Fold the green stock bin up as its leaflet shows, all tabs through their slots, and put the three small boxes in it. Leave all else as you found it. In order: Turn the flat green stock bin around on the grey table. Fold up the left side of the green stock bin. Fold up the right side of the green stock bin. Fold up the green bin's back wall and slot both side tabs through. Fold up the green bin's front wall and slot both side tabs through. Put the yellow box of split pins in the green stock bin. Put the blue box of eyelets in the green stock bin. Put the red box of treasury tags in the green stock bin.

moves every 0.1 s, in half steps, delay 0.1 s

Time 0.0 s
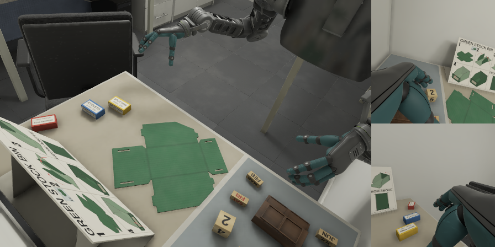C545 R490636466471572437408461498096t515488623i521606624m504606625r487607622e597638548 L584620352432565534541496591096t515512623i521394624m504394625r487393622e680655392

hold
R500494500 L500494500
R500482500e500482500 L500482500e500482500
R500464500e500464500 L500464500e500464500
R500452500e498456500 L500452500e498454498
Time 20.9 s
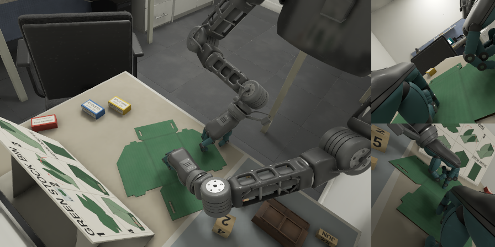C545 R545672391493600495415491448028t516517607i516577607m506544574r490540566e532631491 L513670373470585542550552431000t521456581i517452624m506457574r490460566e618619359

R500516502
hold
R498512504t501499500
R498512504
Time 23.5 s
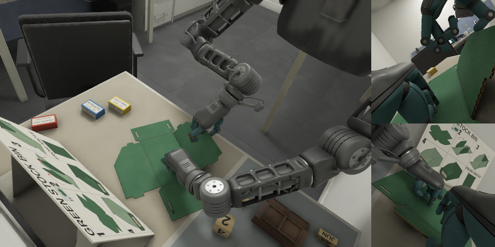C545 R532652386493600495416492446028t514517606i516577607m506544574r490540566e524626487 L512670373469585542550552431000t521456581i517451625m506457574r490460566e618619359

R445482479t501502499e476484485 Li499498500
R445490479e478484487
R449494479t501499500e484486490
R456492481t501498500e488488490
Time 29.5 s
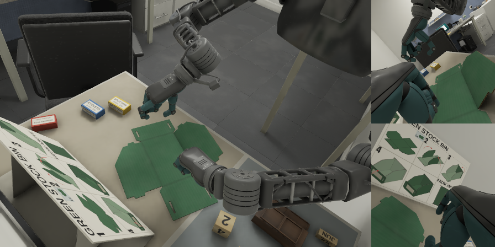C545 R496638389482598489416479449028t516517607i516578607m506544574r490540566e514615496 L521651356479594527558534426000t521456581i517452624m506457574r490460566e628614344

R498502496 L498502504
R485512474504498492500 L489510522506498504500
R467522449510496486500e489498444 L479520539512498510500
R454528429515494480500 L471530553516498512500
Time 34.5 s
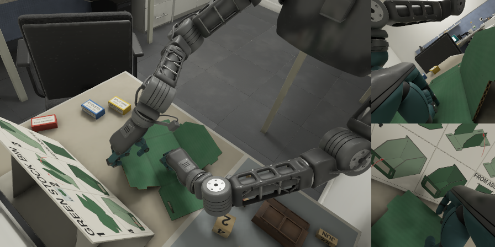C545 R482657365506600504418508443029t516516607i516577607m506544574r490540566e514616468 L511670373467585541553553434000t521456581i517452625m506457574r490460566e620621360

R541478523
R545482525
R547488525e497502520
R549492525i500496501e497502520
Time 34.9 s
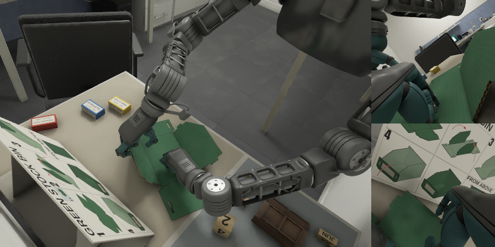C545 R488650369506600504418507443026t516516607i517572605m506544574r490540566e514616472 L511670373467585541553553434000t521456581i517452625m506457574r490460566e620621360

R551496527i500499503
R551500527i499501503
R547506525i499503504
R543506523i499505504 L508516500
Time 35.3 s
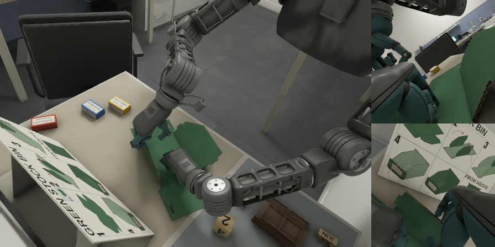C545 R497647373506600504418507443025t516516607i517570605m506544574r490540566e514617476 L511670373467585541553553434000t521456581i517452625m506457574r490460566e620621360

R528490517i498506505 L508498496
R512474510502500500500i498507504 L512474488
R496466516498502506500i499505502 L517446472494500496500e525492465
R487468528492504514500i500502499 L517430458490502492500i500501500e527482453
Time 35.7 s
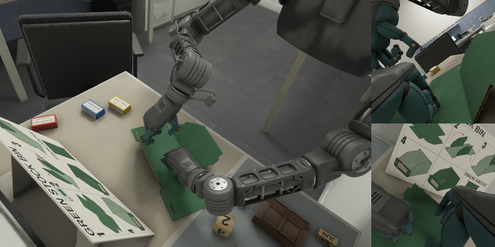C545 R502644376506600504418508443028t516516607i516576609m506544574r490540566e514617477 L512668372468586540554552434000t521456581i518456623m506457574r490460566e621621358

R483480542487506522500i500500498 L523434449486502490500i500498501
R485488550485506526500 L531448447484502488500
R487492548485506524500 L531462453484502488500i500498501
R487494540485506520500 L521470465488502490500i499498501
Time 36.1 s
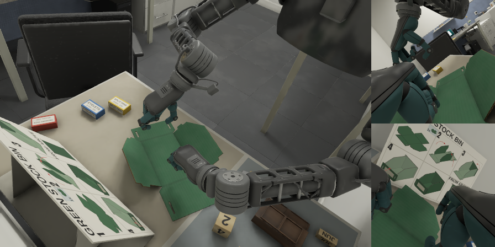C545 R497639385490599494416488447029t516516607i516578608m506544574r490540566e513616491 L519654360475592531557539428000t521456581i518454624m506457574r490460566e628616346

R491496524492504512500 L509482480
hold
hold
R500502500500500500500
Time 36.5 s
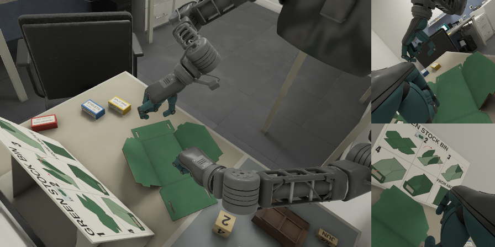C545 R496638389482598489416479450029t516516607i516578608m506544574r490540566e513615496 L521651356479594527558535426000t521456581i517454624m506457574r490460566e628615344

hold
Li500498501
Lt500499508i499490503
Lt498507528i497472505
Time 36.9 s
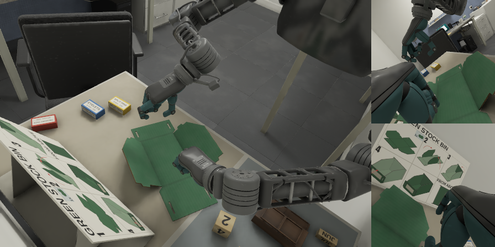C545 R496638389482598489416479450029t516516607i516578608m506544574r490540566e513615496 L521651356479594527558535426000t521456581i517453624m506457574r490460566e628615344

Lt496531541i498457502
Lt495549532i499459498
Lt496547513i500468495
Lt498525501
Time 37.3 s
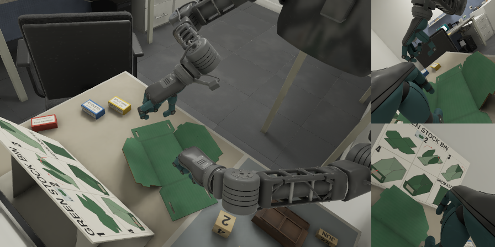C545 R496638389482598489416479450029t516516607i516578608m506544574r490540566e513615496 L521651356479594527558535426047t516494625i515407627m506457574r490460566e628615344

Lt499511498
Lt500504499
hold
hold
Rt500496504i500507503m500501504r500500501
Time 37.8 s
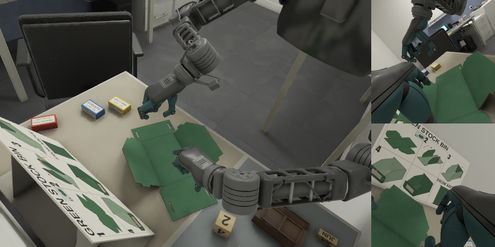C545 R496638389482598489416479450029t516516607i516578608m506544574r490540566e513615496 L521651356479594527558535426071t515512623i515396624m506457574r490460566e628615344

Rt501483512i500523507m499512524r499502515
Rt501468511i503540503m498546540r497525542
Rt499458498i505539496m498576528r496561545
Rt496465488m499572505r497586518
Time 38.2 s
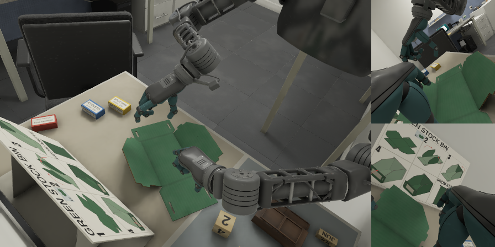C545 R496638389482598489416479450096t517483619i518618612m504589616r487566610e513615496 L521651356479594527558535426071t515512623i515396624m506457574r490460566e628615344

Rt498480488i503512495m500542492r500564495
hold
Rt501498498r501508495
R498500498500500502500 Lt500495501i500505501
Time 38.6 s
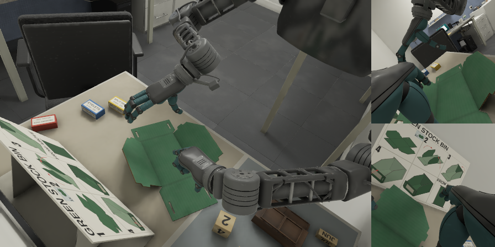C545 R496638389482598489416479450096t515464607i521629607m504630608r487630605e513615496 L521651356479594527558535426071t515512623i515396624m506457574r490460566e628615344

R492504496498502506500t500500499 L502504496498500498500t500489501i500512501
R488508492494502510500 L504506490496500496500t500486501i500512501
R484510490492502512500 L504508486494500496500t500488497i500508498
R480510489492504514500 L504510484494500496500t500489492i500509489
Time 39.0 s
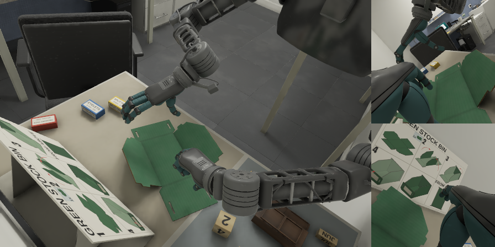C545 R493639387476596486417472452096t515464606i521629607m504630608r487630605e514616496 L521652354481595525558532425048t515497624i515410626m506457574r490460566e628614344

R478512489492504516500 L504512482492502494500t501487483i501511482
R478512487492504516500e502502498 L507512478492502494500i501509485
R480514489492504516500 L507514478492500494500t500496492i501502493
R482514492492504516500 L507516476490500494500t499498499i500501500
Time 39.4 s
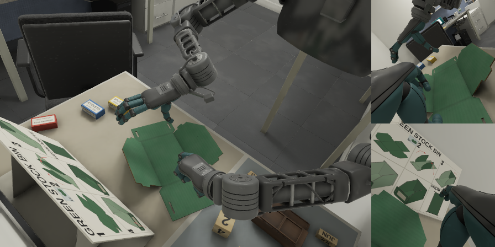C545 R488641384465592481419460456096t515464606i521629607m504630608r487630605e515617496 L523655350485597520559525423030t516484608i516422608m506457574r490460566e627612342

R486516492492504516500 L507514476490500494500t500490497i501508497m500500498r500500497
R488518494492504514500 L509514476492500494500t500497499i500503499m500499500r500500499
R488522494496502508500 L509516476492500492500t500502499i500498500m500500501r500500501
R490526494498500504500 L507516478490500492500
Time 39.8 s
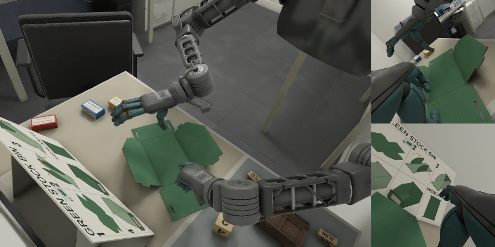C545 R485645383456587478422451461096t515464606i521629607m504630608r487630605e517619495 L525658344490599514560517422025t516480607i516425607m506456574r490460565e626610341

R492530496 L505514480490502494500
R494534498 L504514484490502494500
R498536500 L504518486
R500536500 L502520490498500498500
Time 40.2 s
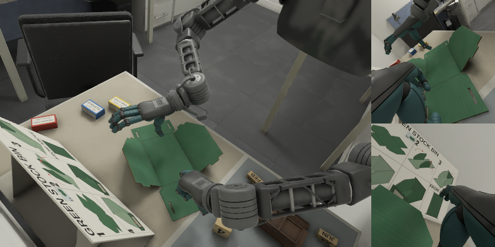C545 R484652382455587477423450461096t515464606i521629607m504630608r487630605e519621495 L526662340495600507560509420028t516483607i516423608m506457574r490460566e625609341

R500532500 L502524494
R500528500e502502498 L502526496
R500522500 L500526498
R500518500 L500524500
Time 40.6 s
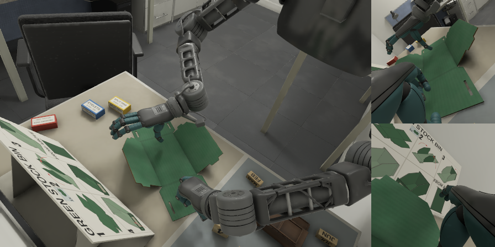C545 R484658382456587477423450461096t515464606i521629607m504630608r487630605e520622495 L526667339495600507560509420028t516483607i516423608m506457574r490460566e624609342

R500512500 L500522500
R500510500 L500518500
R500510500 L500514500
R500512500 L500512500
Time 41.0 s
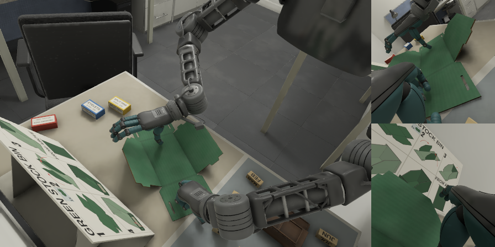C545 R484661382456587477423450461096t515464606i521629607m504630608r487630605e521622494 L526671339495600507560509420028t516483607i516423608m506457574r490460566e623610344

R500512500 L500510500
R500510500 L500508500
R500512502 L500508500
R502516502 L500508500
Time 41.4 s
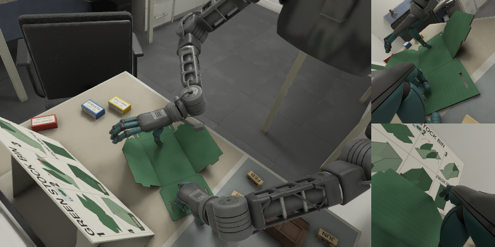C545 R483662382456587477423450461096t515463605i521629607m504630608r487630605e521622494 L526673339495600507560509420028t516483607i516423608m506457574r490460566e622610344

L500508500
L502506500
L504508502
Rt501501502 L504512502
L504514502
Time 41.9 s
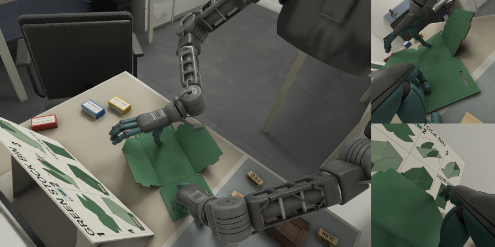C545 R483663381457588478422452460096t514463606i521629607m504630608r487630605e521622494 L526674339495600507560509420028t517483606i516423608m506457574r490460566e622610345

Rt502501502 L504516502
Lt499501501
hold
Lt498502501
Rt502501501 L506518504t497502501
L506516504
R502514504t503501501 L504514510
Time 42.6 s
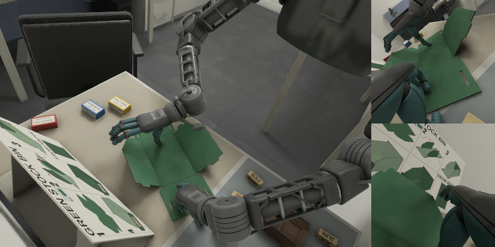C545 R483663382458588478422452460096t515463606i521629607m504630608r487630605e521622494 L525674339495600506560508421028t517483607i516423608m506457574r490460566e621610345

L502512516t497502501
L501510522t497501500
L499508526
L501506520t499500500
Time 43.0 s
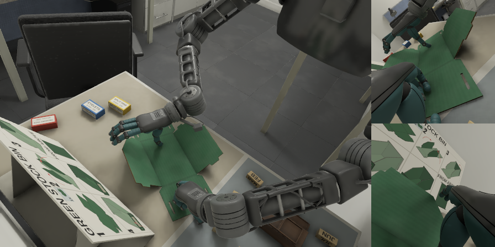C545 R483663381458588478422452460096t515463606i521629607m504630608r487630605e521622494 L525674342495600506560508420030t514485607i516423608m506457574r490460566e622611345

R504514504t503502502 L502502512
L502498510t502499500
L502492510
L500484510t503498499
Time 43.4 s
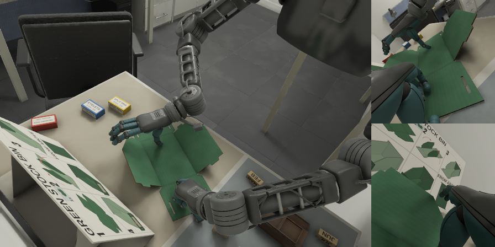C545 R483663382458588478422452460096t515463606i521629607m504630608r487630605e521622494 L525673342495600507560508420031t513486608i516423608m506457574r490460566e622611345

L498478510t503497499
L498472512504500504500t503497498
Rt504502503 L496466514508500506500t503496498e510496490
L496462518512500508500
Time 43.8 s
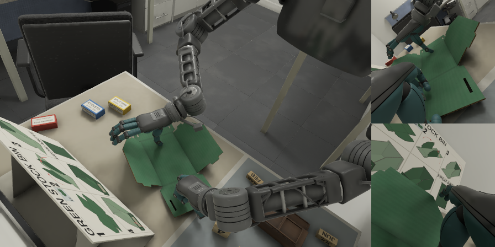C545 R484663382458588478422452460096t514463606i521629607m504630608r487630605e521622494 L525667343493599509560512421030t516485608i516423608m506457574r490460566e624611343

L491458522514500508500t501496498
L491460528516500510500
Rt507502503 L487460532516500510500t500496498
Rt508502502 L487464536516502510500
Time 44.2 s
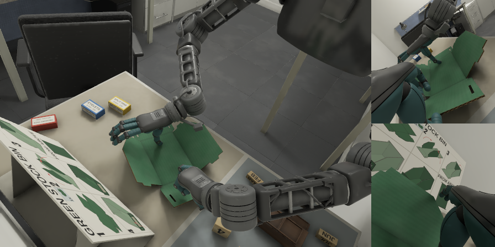C545 R484663381458588478422452459096t512464606i521629607m504630608r487630605e521622494 L523658346486597518559523422029t517484607i516423608m506457574r490460566e626611343

L485468542516502510500t500497498
Rt509502502 L483472546518500512500
L483478546518500512500
L483484546516500510500t499501500
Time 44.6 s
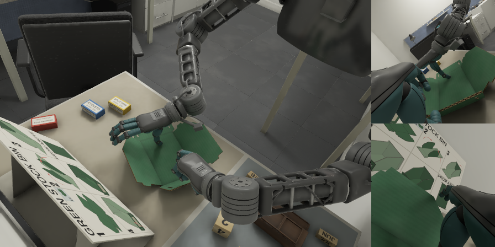C545 R483663382458588478422452459096t513463606i521629607m504630608r487630605e521622495 L519650353478593529556536425025t517480605i516423608m506457574r490460566e626613344

Rt509502503 L485492542512502508500t500497501i500505500
L491502532508502504500
Rt508503502 L496504516504502502500t500502501i501505500
L500506506i501505500
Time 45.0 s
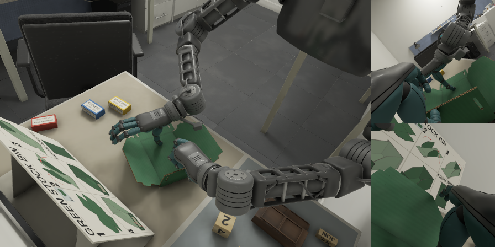C545 R483663382458588478422452459096t516463606i521629607m504630608r487630605e521622495 L517649359475591534554542427022t516479606i517428608m506457574r490460566e625614347

L500508506500502500500i501505500
R504514500 L500510506496504496500i500505500
L500510504492504494500i500505500
L502508502490502494500i500505500
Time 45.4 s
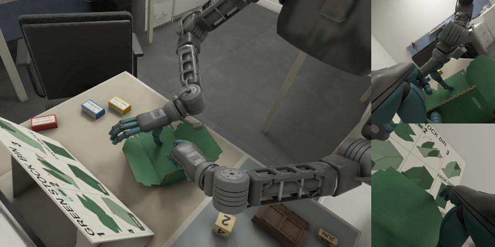C545 R483663382458588478422452459096t516464606i521629607m504630608r487630605e521622495 L516650360477592532553539425022t516482607i517434608m506457574r490460566e623613347

Rt506501501 L504508500492502494500i501505500
L504506496492502494500i501505500
L504504496490502494500i501505500
Rt506501501 L504504498490502494500i500505500
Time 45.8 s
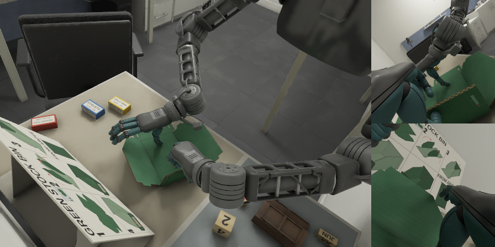C545 R483663382458588478422452459096t516464606i521629607m504630608r487630605e521622495 L517652360482595526553532422019t516482607i519440608m506457574r490460566e622612347

L504504498490502494500i500505500
Rt506501501 L504504498492502494500i501505500
Rt506501500 L504504496492502494500i501505500
L504504496490502494500t500497500i500502499
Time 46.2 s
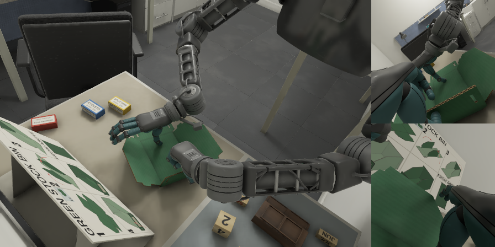C545 R483663382458588478422452459096t515463606i521629607m504630608r487630605e521622495 L517653359487597520553524419016t516482607i519446608m506457574r490460566e621610346

L504502498490502494500t501491498i501506495m500500498r500500498
Rt505500500 L504502500t501484496i502511492m500500497r500500497
Lt501482494i503513490m500500497r500500497
Lt501487495i502508494m500500497r500500497
